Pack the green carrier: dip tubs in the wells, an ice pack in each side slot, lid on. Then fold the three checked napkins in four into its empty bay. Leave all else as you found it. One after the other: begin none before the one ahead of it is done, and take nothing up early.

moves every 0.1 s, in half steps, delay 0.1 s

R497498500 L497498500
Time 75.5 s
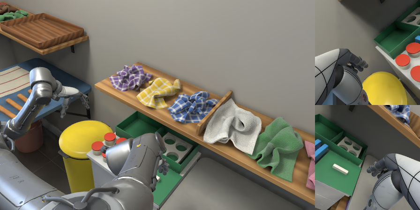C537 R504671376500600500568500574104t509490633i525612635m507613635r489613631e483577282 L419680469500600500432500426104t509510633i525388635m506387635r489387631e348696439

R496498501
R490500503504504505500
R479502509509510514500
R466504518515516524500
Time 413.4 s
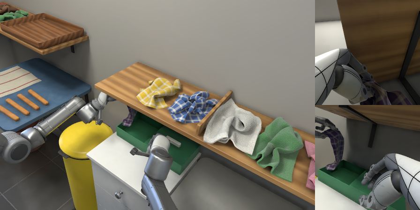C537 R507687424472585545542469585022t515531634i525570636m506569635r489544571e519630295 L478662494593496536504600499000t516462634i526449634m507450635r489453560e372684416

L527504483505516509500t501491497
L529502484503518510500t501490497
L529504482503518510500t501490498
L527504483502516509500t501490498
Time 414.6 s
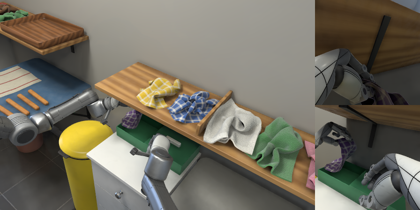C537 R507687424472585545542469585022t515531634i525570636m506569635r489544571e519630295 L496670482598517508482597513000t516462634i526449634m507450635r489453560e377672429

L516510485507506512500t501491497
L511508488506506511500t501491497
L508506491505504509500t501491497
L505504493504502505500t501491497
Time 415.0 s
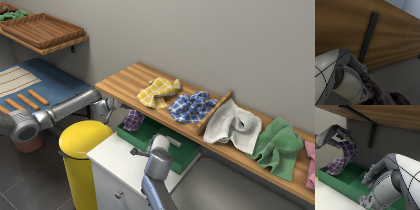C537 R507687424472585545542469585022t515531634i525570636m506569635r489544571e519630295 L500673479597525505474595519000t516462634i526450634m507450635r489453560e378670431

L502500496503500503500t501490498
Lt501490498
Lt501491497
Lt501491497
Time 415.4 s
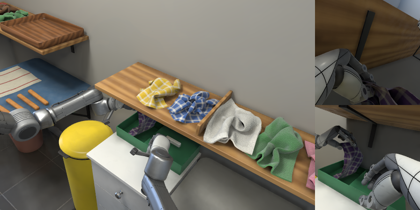C537 R507687424472585545542469585022t515531634i525570636m506569635r489544571e519630295 L501673479596527506472594520000t517462634i526449634m507449636r489453560e378670431

Lt501491497
Lt501491497
Lt501491497
Lt501491497
Lt501491497
Lt501491497
L497500497501502502500t501491498
L499504496504502505500t501490498
L502510496508500509500t501490498
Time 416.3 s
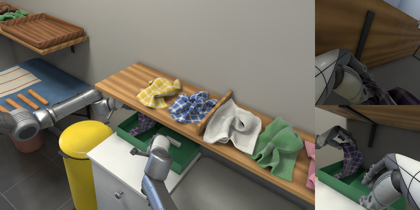C537 R507687424472585545542469585022t515531634i525570636m506569635r489544571e519630295 L501674479596528505472594521000t516462634i526449634m507450635r489453560e378670431

L505514493510500512500t501491497
L505518491513500515500t501491497
L507520489514502517500t501491497
L505522488512502518500t501491497
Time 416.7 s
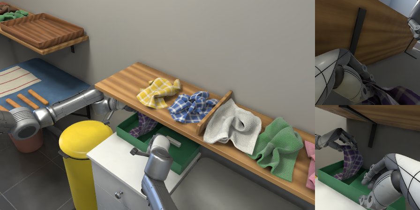C537 R507687424472585545542469585022t515531634i525570636m506569635r489544571e519630295 L502678477593537507463588528000t517462634i526449634m507450636r489453560e377669433

L507522489512500518500t501491497e498486517
L505522491514500517500t501491497
L505522491513502515500t501491497
L502526490511502517500t501491497
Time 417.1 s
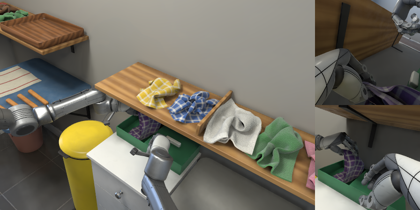C537 R507687424472585545542469585022t515531634i525570636m506569635r489544571e519630295 L504684476588547511453580537000t516462634i526449634m507450635r489453560e376667435

L501526492510502515500t501491497
L501526492511502514500t501491497
L501526492511504514500t501491497
L502526493511504514500t501491497
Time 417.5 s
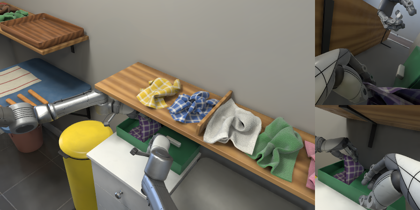C537 R507687424472585545542469585022t515531634i525570636m506569635r489544571e519630295 L505691474582555513445571544000t516462634i526449634m507450635r489453560e376666436

L502524493511502514500t501491498
L499526493511502514500t501491498
L495524497513504515500t501491498
L491524502513504515500t501491497
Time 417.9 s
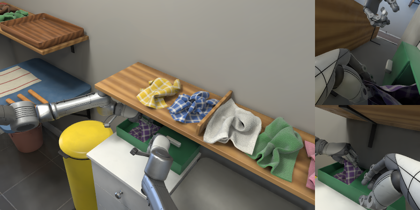C537 R507687424472585545542469585022t515531634i525570636m506569635r489544571e519630295 L505698473576563517439560552000t517462634i526449634m507450636r489453560e378664437

L489522506513504515500t501491497
L485522507514504517500t501491497
L484520508514504517500t501491497
L483518511514502517500t501491497
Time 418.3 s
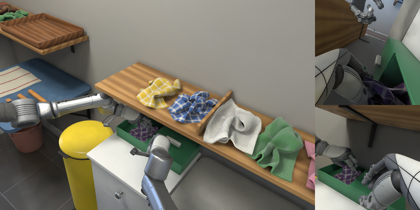C537 R507687424472585545542469585022t515531634i525570636m506569635r489544571e519630295 L503703475568570521434547559000t517462634i526449634m507450635r489453560e378661440

L483516514514502514500t501491497e504480515
L481516515514502514500t501491497
L480516514513502515500t501491497
L479514515513502515500t501491497
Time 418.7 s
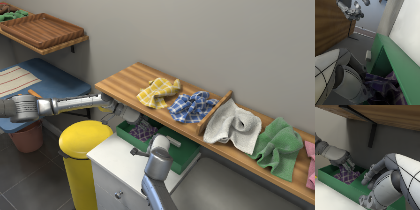C537 R507687424472585545542469585022t515531634i525570636m506569635r489544571e519630295 L500707478562574527431535564000t517462634i526449634m507450635r489453560e377658443

L480512514514502514500t501491498
L480512514514502514500t501491498
L479510515515502516500t501491498
L479508515513502515500t501491497
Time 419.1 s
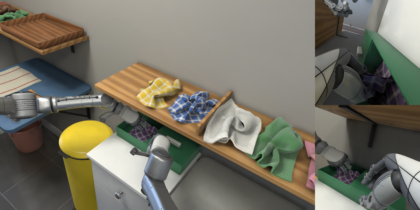C537 R507687424472585545542469585022t515531634i525570636m506569635r489544571e519630295 L495711482554577534429520568000t517462634i526449634m507450636r489453560e376656445

L480506511511502514500t501491497
L484506508510502510500t501491497
L486502509509502508500t501491497
L491500505t501491497
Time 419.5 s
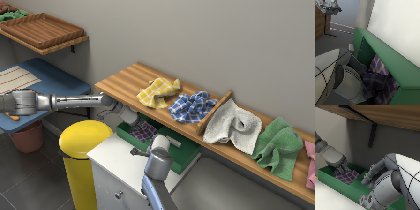C537 R507687424472585545542469585022t515531634i525570636m506569635r489544571e519630295 L492713485548578539429508570000t517462634i526449634m507450636r489453560e375655446

L494498502503500503500t501491497
Lt501491497
Lt501491497
Lt501491497
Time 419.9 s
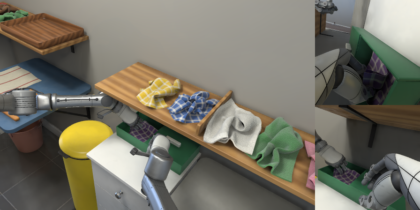C537 R507687424472585545542469585022t515531634i525570636m506569635r489544571e519630295 L491713486546579541429505570000t517462634i526449635m507449636r489453560e375654446

Lt501491498
Lt501491498i498503499m500503498
L496498498t500495499i499497501m500497499r500502503
Lt499502500i500488502m500488500r500503507
L494496499t499506500i501484501m500483500r500501508
L494496499i501483501r500501506
Li500493499r500501505
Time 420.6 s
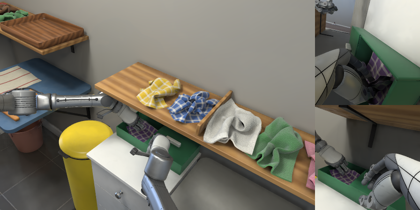C537 R507687424472585545542469585022t515531634i525570636m506569635r489544571e519630295 L491713486546579541429505570016t516466634i526433636m507433635r489456569e375654446

L494496499r500501503
L496494501501500502500
L493492501
L490486503504500502500
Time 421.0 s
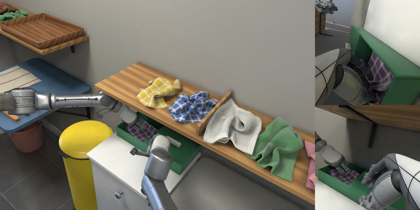C537 R507687424472585545542469585022t515531634i525570636m506569635r489544571e519630295 L490712486546579541429504570019t516467634i526432635m507431635r489457571e374654447

L482482507505500503500
L479476509504500505500
L475474510
L472468510498496501500
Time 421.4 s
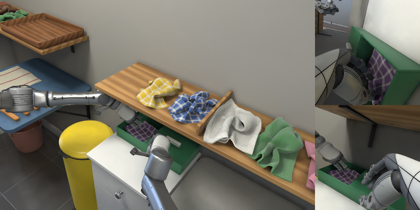C537 R507687424472585545542469585022t515531634i525570636m506569635r489544571e519630295 L486708489544579543429501570019t516467634i526432635m507431635r489457572e370653450

L466468509496494501500
L465468505492492499500
L464468504490492498500
L464466504489490499500
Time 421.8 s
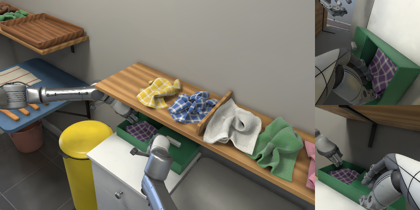C537 R507687424472585545542469585022t515531634i525570636m506569635r489544571e519630295 L480702490542581542425504566019t516467634i526432635m507431635r489457572e362652453

L464468501490490500500
L465472495490488500500
L467472491490486498500
L467472485490482498500
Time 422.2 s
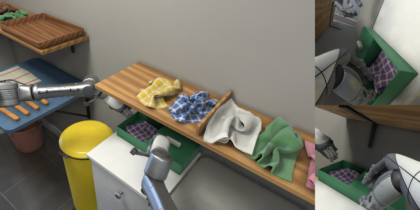C537 R507687424472585545542469585022t515531634i525570636m506569635r489544571e519630295 L472696490538584539420509559019t516467634i526432635m507431635r489457572e353652455

L468476480490480498500
L468476477492480496500
L468476477492480496500
L468478477490480498500
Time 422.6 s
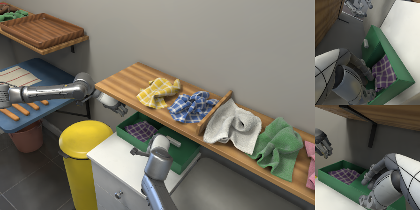C537 R507687424472585545542469585022t515531634i525570636m506569635r489544571e519630295 L466691485534586539412514546019t516467634i526432635m507431635r489457572e344656453

L468478477490480498500
L467476475492478496500
L468476477492480496500
L471480480493482498500
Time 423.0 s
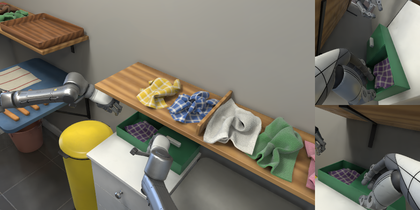C537 R507687424472585545542469585022t515531634i525570636m506569635r489544571e519630295 L458686480530588538406519529019t516467634i526432635m507431635r489457572e337661450

L476482483494484499500
L484488487494490499500
L491492492497494500500
hold
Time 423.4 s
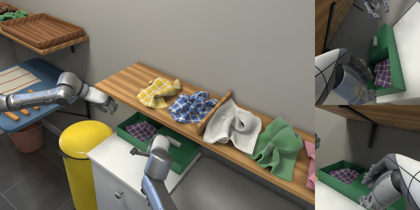C537 R507687424472585545542469585022t515531634i525570636m506569635r489544571e519630295 L455684478528589537405521522019t516467634i526432635m507431635r489457572e335664448

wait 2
L497498500
L499500498t499503500i500497500m500497500
L506502501t499506500i500494500m500494500
L517506502501502502500t498509500i500491500m500491500
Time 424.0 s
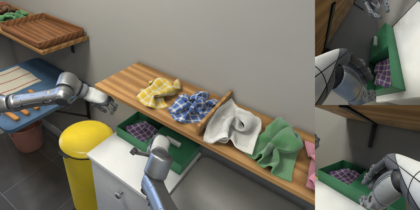C537 R507687424473585545542469585022t515531634i525570636m506569635r489544571e519630295 L455684478527589537404520521025t515470634i526429635m507428635r489457572e335664448

L534512503503506503500t499507500i500493500
L545518505504508505500
L548520505507506505500
L548518505505506503500t500501500
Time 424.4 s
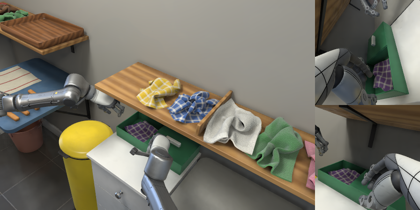C537 R507687424473585545542469585022t515531634i525570636m506569635r489544571e519630295 L464688480526589538405516526039t514477634i526422635m507422635r489457572e344663449

L548518505504506505500
L548520508504508505500
L549520506505508503500
L549518506505506503500
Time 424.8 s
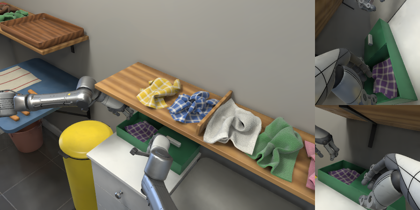C537 R506686424473585545542469585022t515531634i525570636m506569635r489544571e519630295 L475694482525588540406512532039t514477634i526422635m507421635r489457572e355660449

L549518506505506506500
L502500499500500500500 B500500500
hold
hold
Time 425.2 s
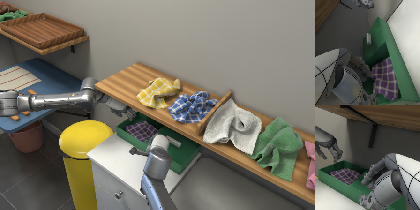C537 R506686424473585545542469585022t515531634i525570636m506569635r489544571e519630295 L475694482524588540406512532039t514477634i526422635m507421635r489457572e356660449

hold
L499498498
hold
L499500498500498497500
L499506498499498493500
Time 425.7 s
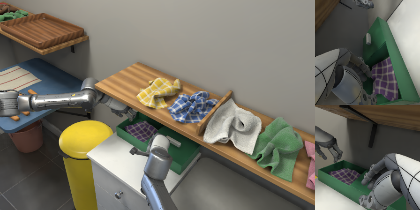C537 R506687424472585545542469585022t515531634i525570636m506569635r489544571e519630295 L475694482525588540406512532039t514477634i526422635m507421635r489457572e356660448

L497514497498496488500
L500518497498494481500
L507516496495498478500
L516510497495504478500
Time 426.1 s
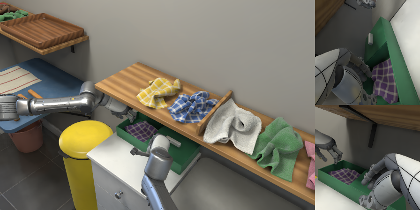C537 R507687424472585545542469585022t515531634i525570636m506569635r489544571e519630295 L477698481532586539407522529039t514477634i526422635m507421635r489457572e354666445

L523506497495506478500
L526506497496506480500
L528508500497506484500
L532510507500506490500
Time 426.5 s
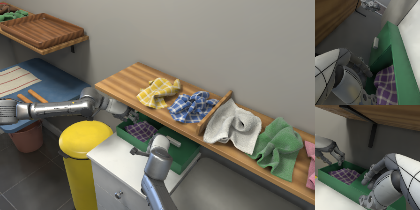C537 R507687424472585545542469585022t515531634i525570636m506569635r489544571e519630295 L482699481546582534412536532039t514477634i526422635m507421635r489457572e356666444

L534510513502504499500
L535512515502502506500
L535514515504502507500
L535514515504502507500
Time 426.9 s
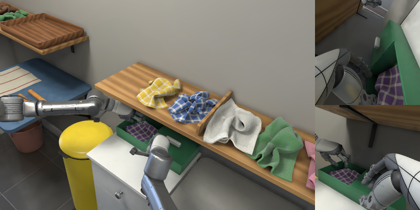C537 R507687424472585545542469585022t515531634i525570636m506569635r489544571e519630295 L490703484547582534413536534039t514477634i526422635m507421635r489457572e365661445

L533514515504502507500
L533514515503502510500
L524516514505502516500
L518516509508500519500
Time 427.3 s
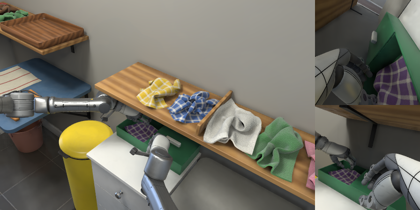C537 R507687424472585545542469585022t515531634i525570636m506569635r489544571e519630295 L498707487542584535412529537039t514477634i526422635m507421635r489457572e378654445

L512518505509500521500
L509516505509500521500
L507520502507500518500
L504524502507500515500
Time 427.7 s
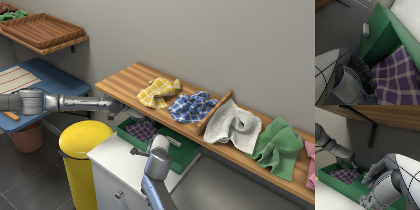C537 R507687424472585545542469585022t515531634i525570636m506569635r489544571e519630295 L500711490530587540409514538039t514477634i526422635m507421635r489457572e388649442

L501522502506500511500
L499516498504500507500
L496512495
L496506498501498502500
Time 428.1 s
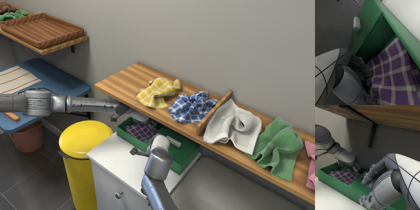C537 R507687424472585545542469585022t515531634i525570636m506569635r489544571e519630295 L501716490523587542408506539039t514477634i526422635m507421635r489457572e395647438

hold
hold
hold
hold
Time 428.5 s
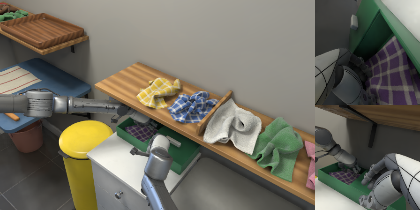C537 R507687424472585545542469585022t515531634i525570636m506569635r489544571e519630295 L502717491523587543408505538039t514477634i526422635m507421635r489457572e396647437

L493496495
L492496494
L491496495
hold
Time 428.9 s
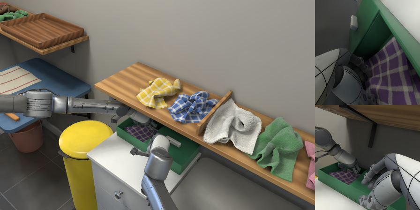C537 R507687424472585545542469585022t515531634i525570636m506569635r489544571e519630295 L501717490523587543408505538039t514477634i526422635m507421635r489457572e394648438

hold
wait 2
L495490497
L493482495499500496500
L489470493496500493500
